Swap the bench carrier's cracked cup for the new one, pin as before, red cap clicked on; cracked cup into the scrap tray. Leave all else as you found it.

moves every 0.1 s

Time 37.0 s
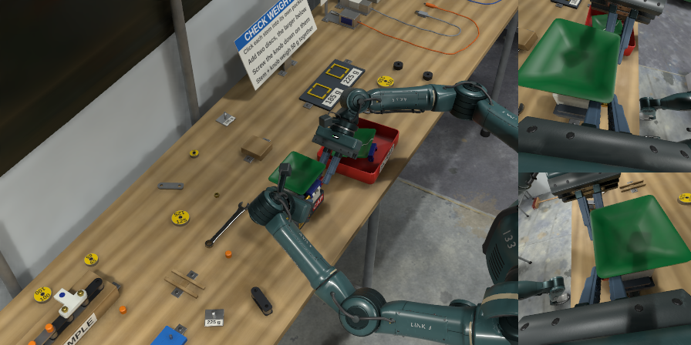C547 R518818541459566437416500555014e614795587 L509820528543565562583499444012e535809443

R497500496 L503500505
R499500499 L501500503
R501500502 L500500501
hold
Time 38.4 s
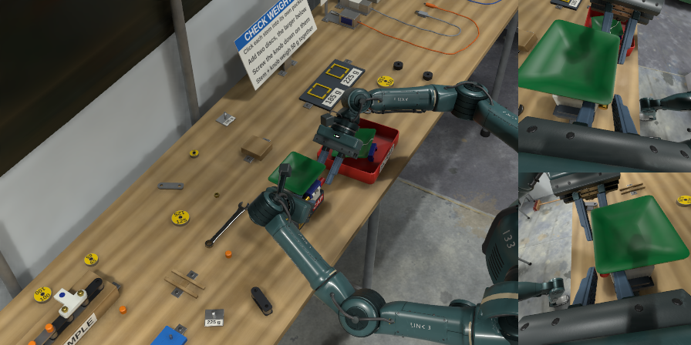C547 R518818542458564436416500555026e615796588 L509820528543565563583500444026e535810443

hold
R502500503 L498500498
R505499507 L495499493e500502499
R510495513500500500506e509495506 L492494486500500500506
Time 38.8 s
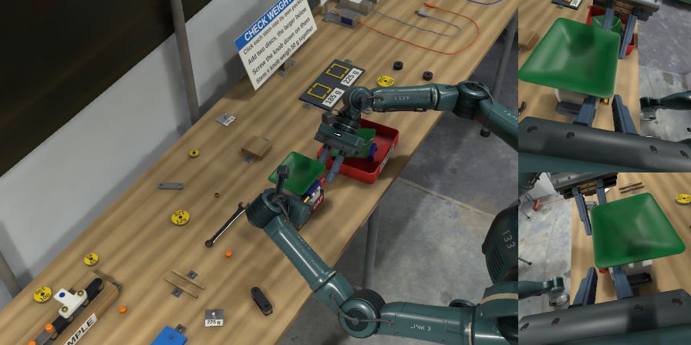C547 R520818544458564436416500555026e616796588 L508819526543565563583500444026e534810442

R516487518 L490488478
R520478518500500500519 L490478474500500500518
R522469514 L494469475
R521465511500500500516 L497465477500500500516
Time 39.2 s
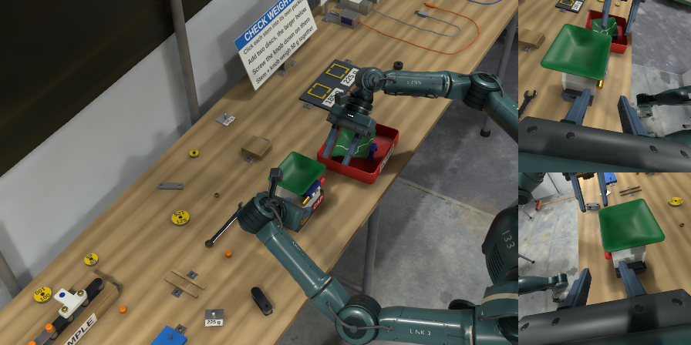C547 R528807551458564436417500555050e624792592 L504809515543565563583500444050e532807437

R518467509 L499467480
R514475507500499500505 L498474484500500500506
R509482505 L499483489
R505491503 L499491494
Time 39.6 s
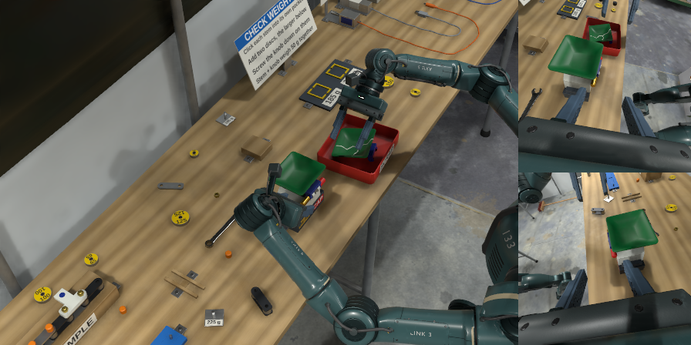C547 R534797554458564436416499555060e628788594 L504799509543565563583500444060e530802433

R502497501 L500497498
L500499500
hold
hold
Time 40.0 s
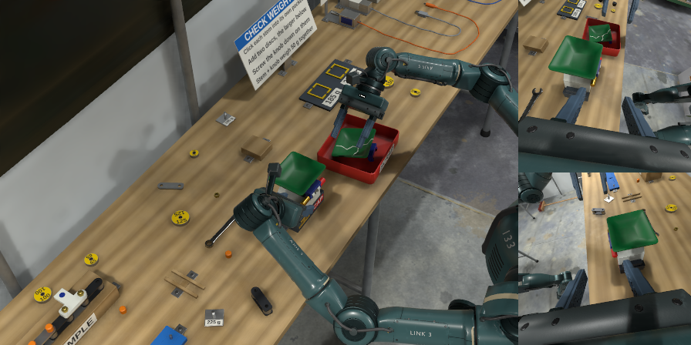C547 R534797554458564436416499555060e628788594 L504798509543565563583500444060e530801433

hold
hold
hold
hold
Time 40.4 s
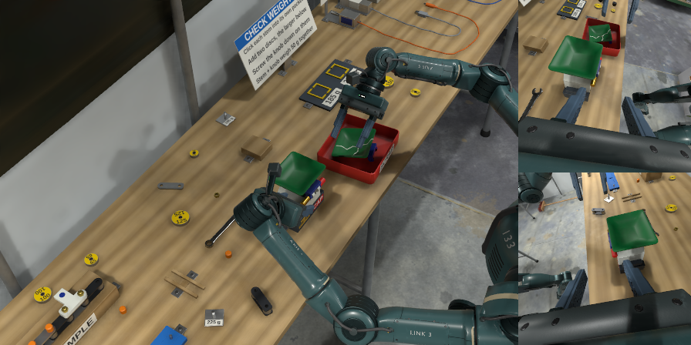C547 R534797554458564436416499555060e628788594 L504798509543565563583500444060e530801433

done
